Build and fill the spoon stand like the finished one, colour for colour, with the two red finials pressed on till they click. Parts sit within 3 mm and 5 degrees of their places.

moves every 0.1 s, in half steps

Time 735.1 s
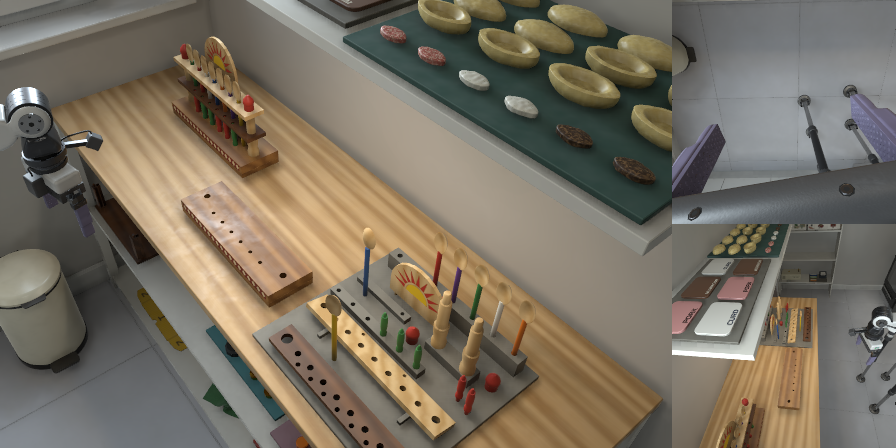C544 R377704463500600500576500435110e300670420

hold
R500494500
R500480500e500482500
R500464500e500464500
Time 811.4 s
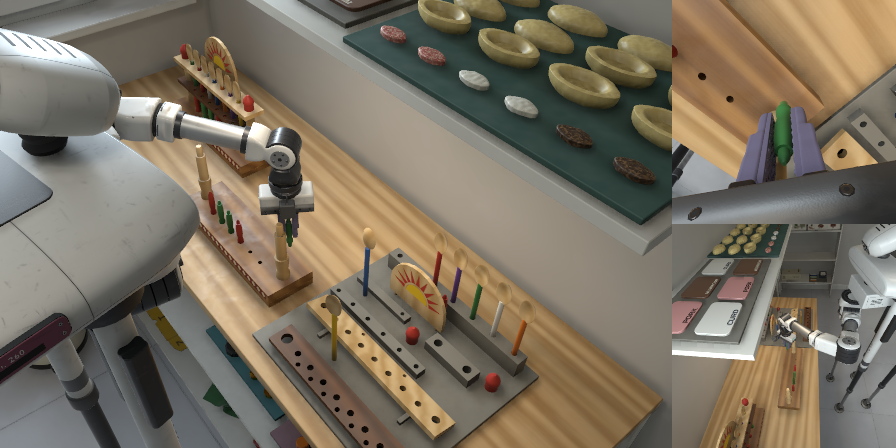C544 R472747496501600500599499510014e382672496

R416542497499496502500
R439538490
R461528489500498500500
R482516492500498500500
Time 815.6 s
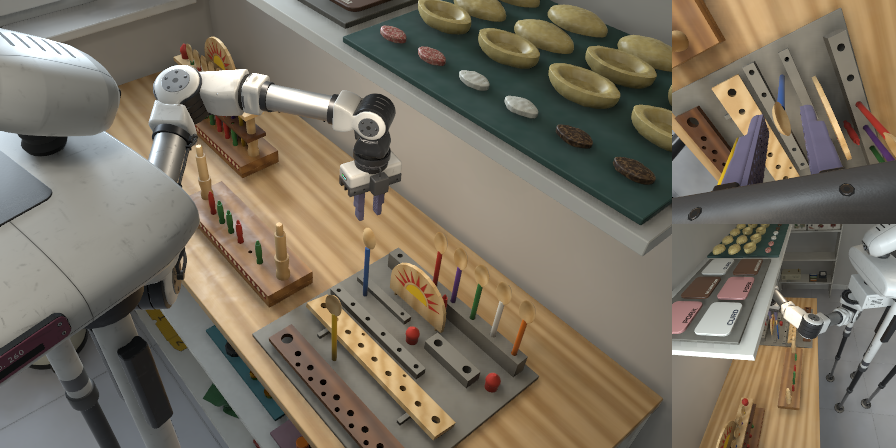C544 R520718481500600500590500544029e429662503

R611488453501482498500
R611494453501484498500
R611500453501484498500
R610502455500486500500
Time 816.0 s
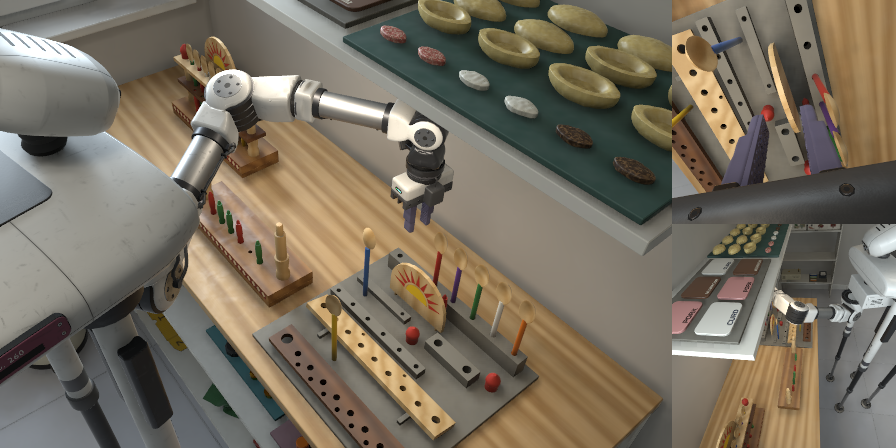C544 R543717471500600500583500555029e453661497

R602504458499488497500
R589508463499490497500
R570512470501492498500
R551514479
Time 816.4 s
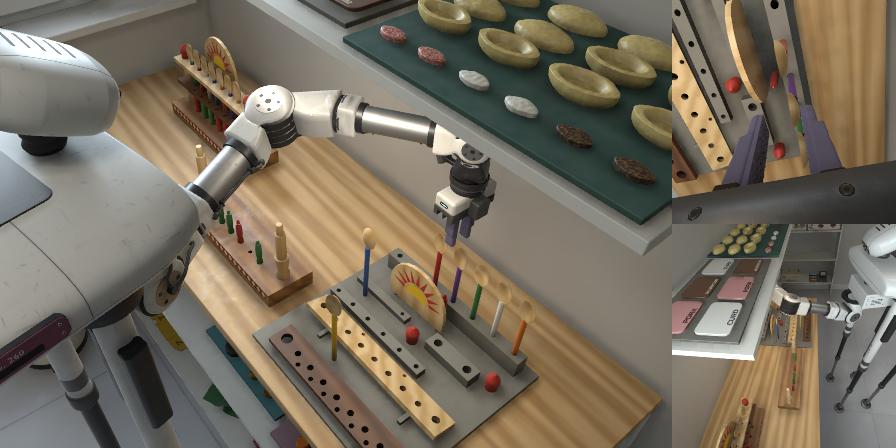C544 R561718464500600500580500560029e472664488

R529512489
R512506497
hold
hold
hold
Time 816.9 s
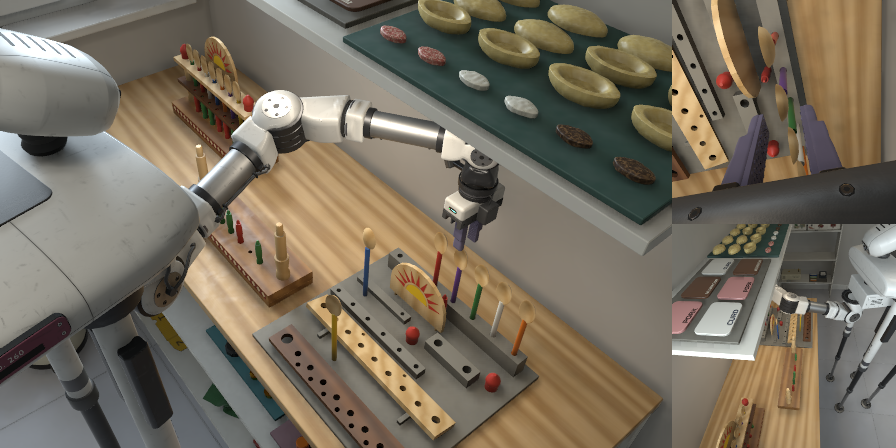C544 R563720463500600500580500560029e475665486

R498516499500498500500
R498534499
R499554502
R499564502
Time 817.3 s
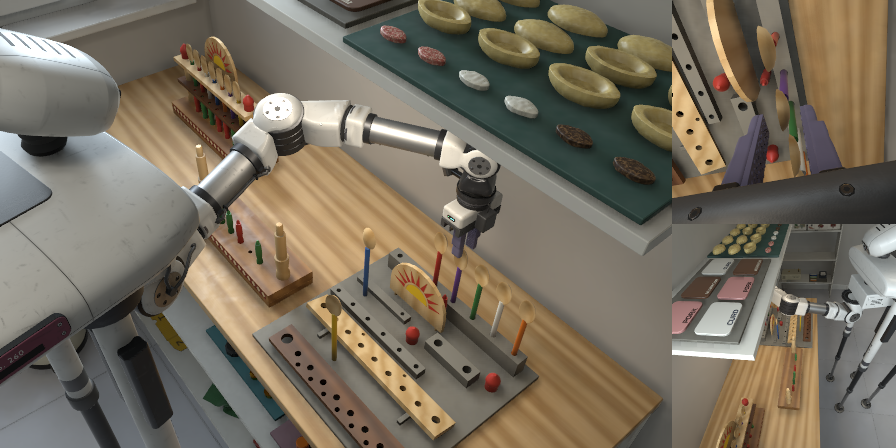C544 R563726463500600500579500561029e475668487

R500560500
R500548500
R500530500
R500516500
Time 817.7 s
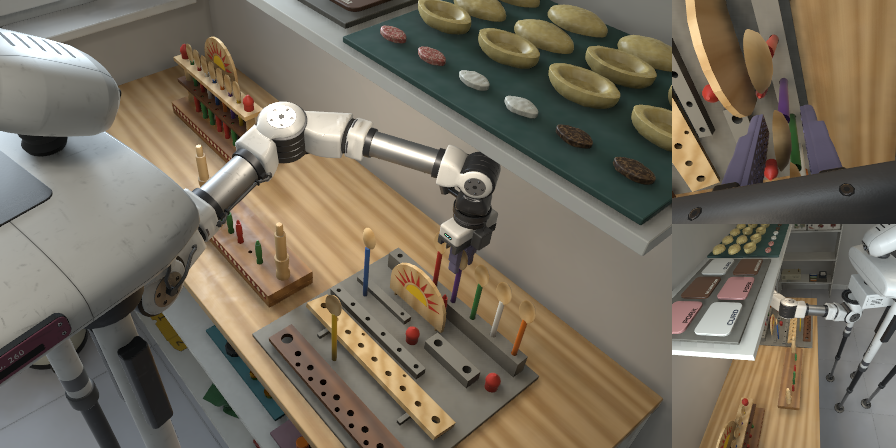C544 R563736463500600500579500561029e476672488

R500506500
hold
hold
R500500500500500500471
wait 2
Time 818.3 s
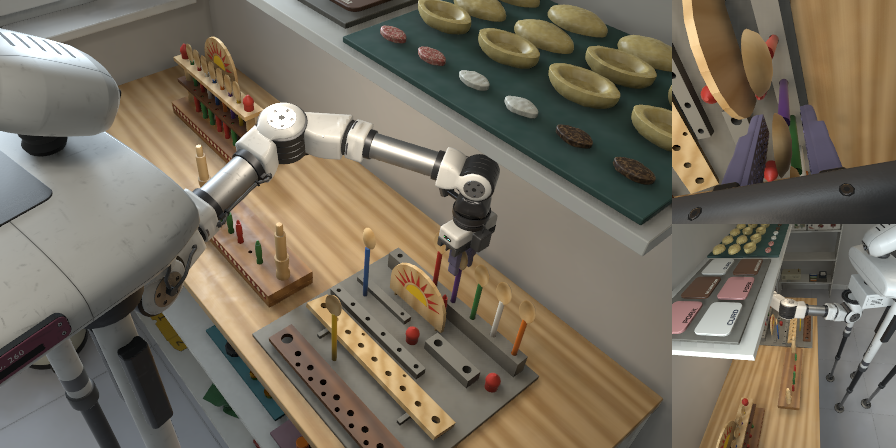C544 R563737463500600500579500561029e476673488

hold
hold
hold
hold
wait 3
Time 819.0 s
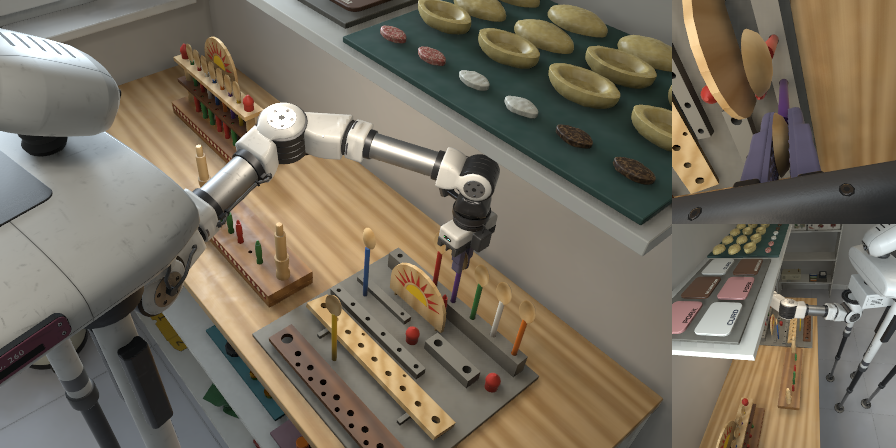C544 R563737463500600500579500561010e476673488

R500482500
R500462500
R500448500
R500446500
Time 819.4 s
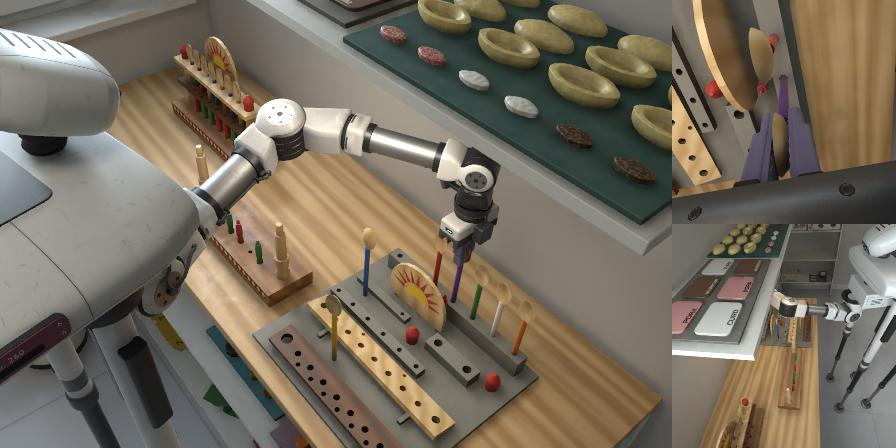C544 R563731463500600500579500561010e475670488

R500444500
R500444500
R500448500
R501454503
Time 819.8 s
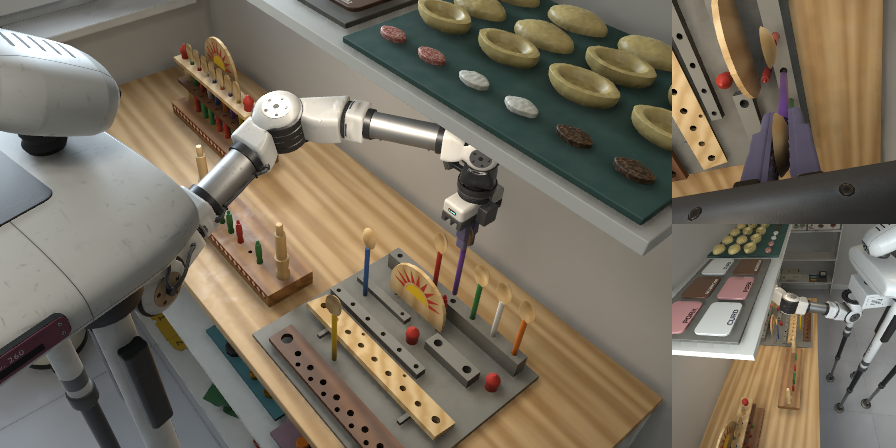C544 R563719463500600500579500561010e475665486

R506466511
R509478524
R507498549
R497514571
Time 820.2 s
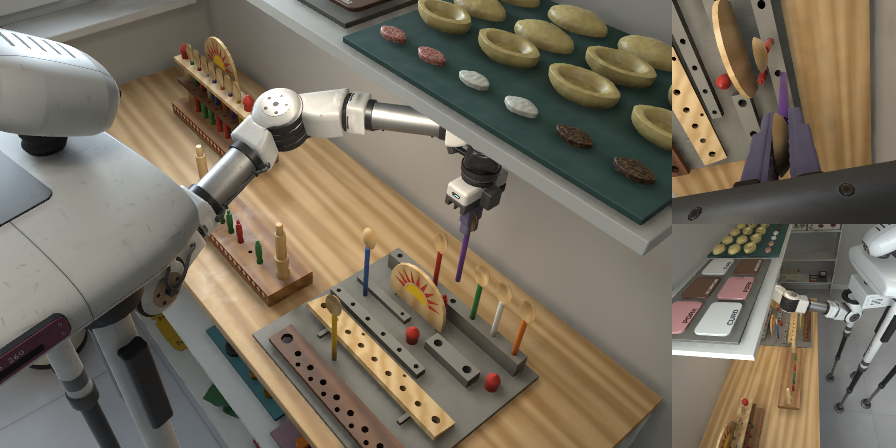C544 R564714468500600500579500561010e475663485

R471526585
R447526584
R430524554
R427522520
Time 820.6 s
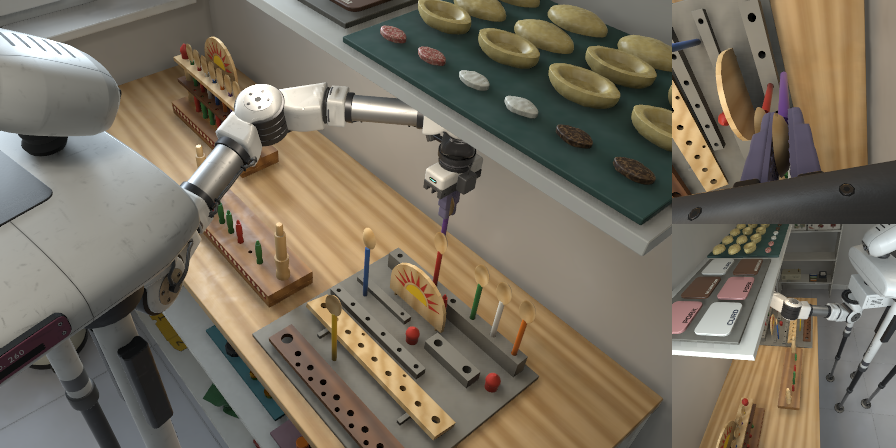C544 R555719484501600500579500561010e464666493

R443524505502502501500
R465524509
R484518506
hold
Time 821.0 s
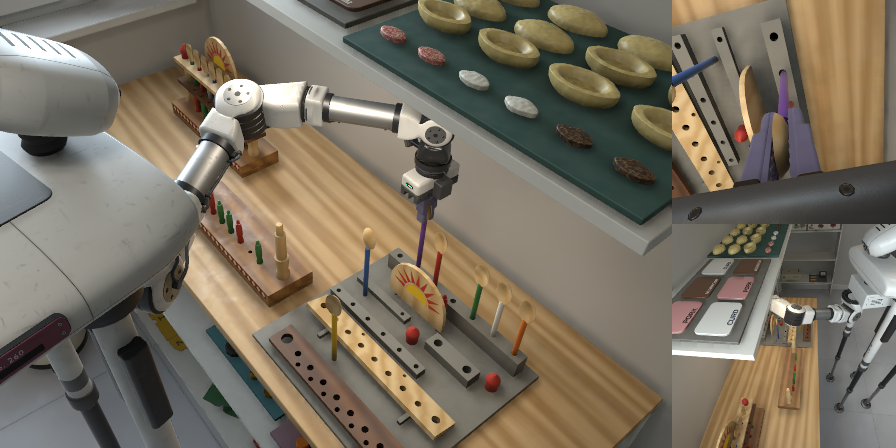C544 R546724485500600501580499561010e456666498

R500500500
hold
R500500500
R500504500500498500500
R500508500
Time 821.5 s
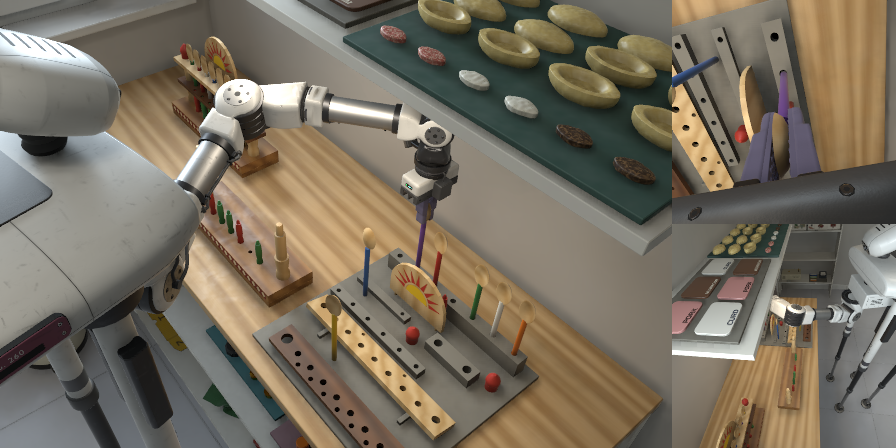C544 R546724485500600501579499561010e456666498

R499512502498498499500
R499516502
R498524499
R499534497
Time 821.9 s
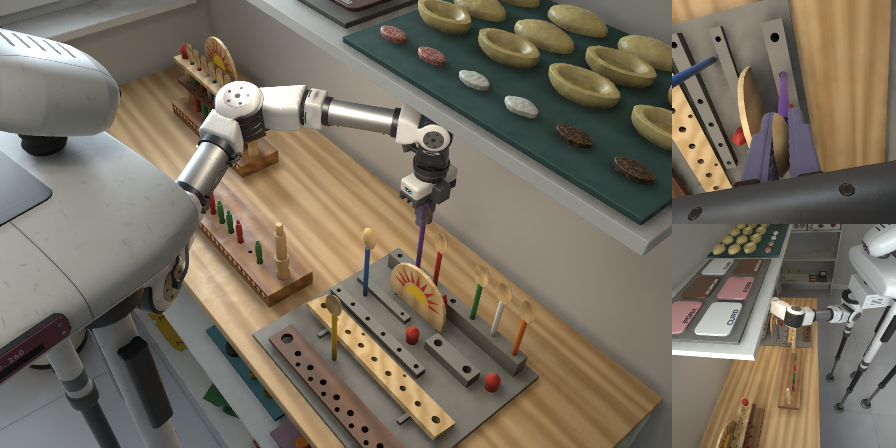C544 R546728485501600500579500562010e456668498

R500548500
R502552501
R500536500
hold
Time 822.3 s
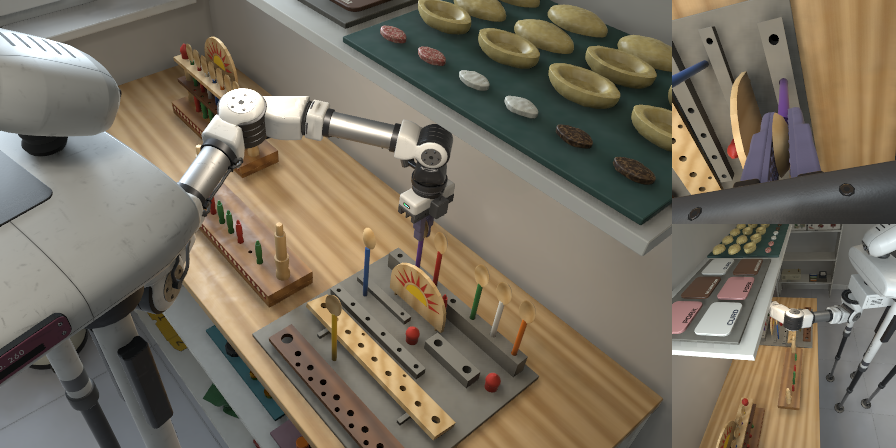C544 R546737485501600500579500562010e456672499

hold
R500500500
R500500500500500500513
hold
hold
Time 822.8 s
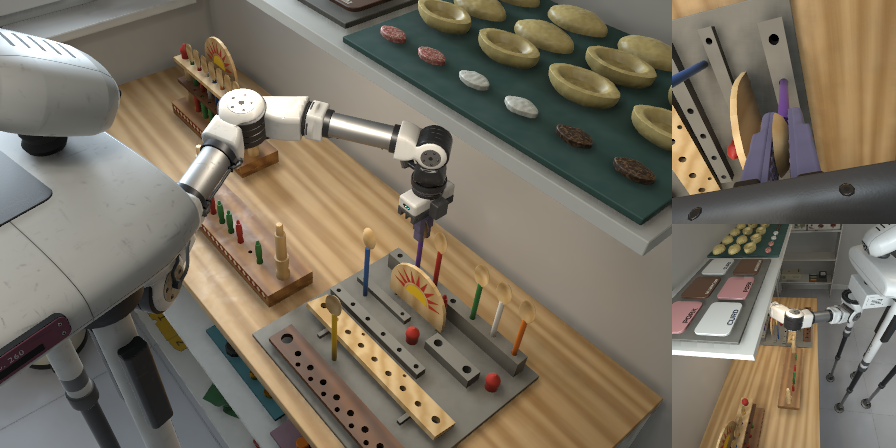C544 R546737485501600500579499562010e456672499

hold
hold
hold
R500498500
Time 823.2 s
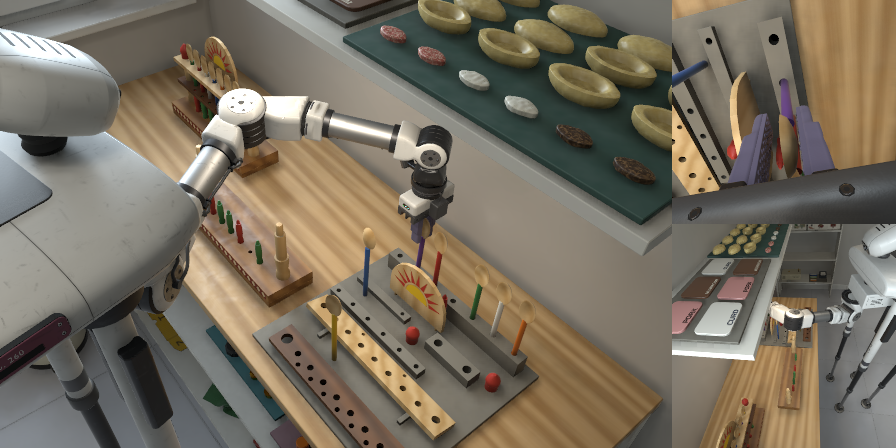C544 R546737485501600500579499562023e456672499

R500480500
R500458500
R500440500
R500432500
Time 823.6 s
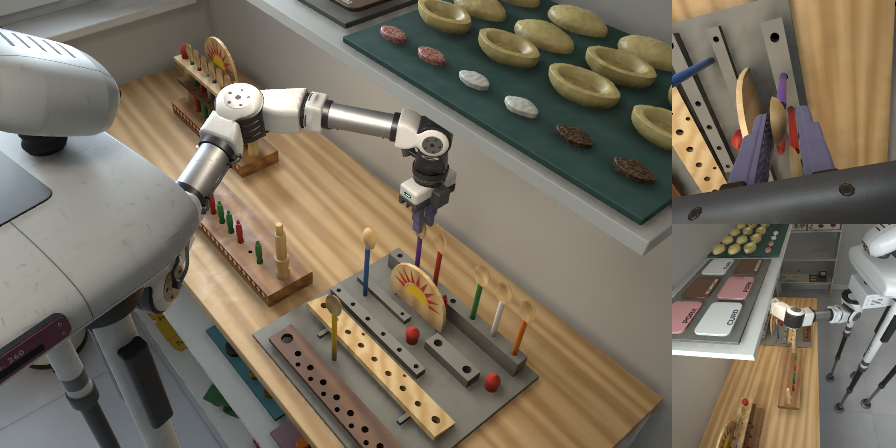C544 R546728485501600500579499562023e456669499

R502434496500506500500
R505442489500518500500
R509458469502538501500
R515476452503558499506
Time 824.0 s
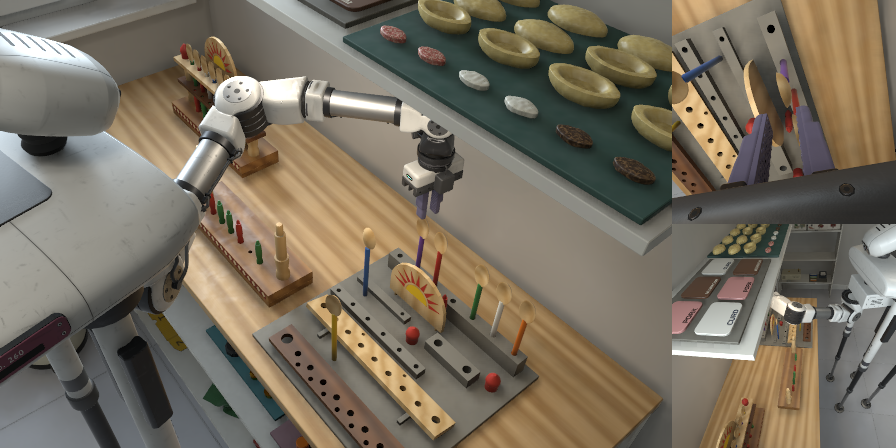C544 R547717481501600501589499545023e457664496

R519494443503574497500
R520506441503582497500
R518514445504586500500
R519522447504588500500
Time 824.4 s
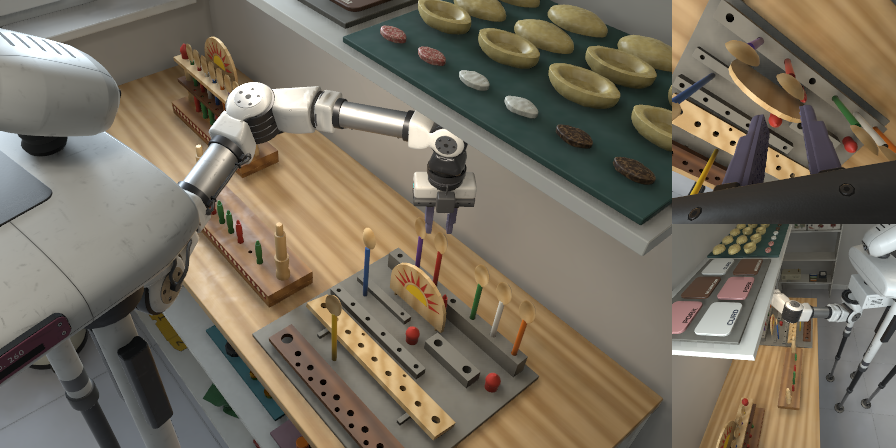C544 R551718469503600502599497487029e462666495

R519532454504586500500
R518540460505584498500
R517546468504576500500
R516546474504564500500
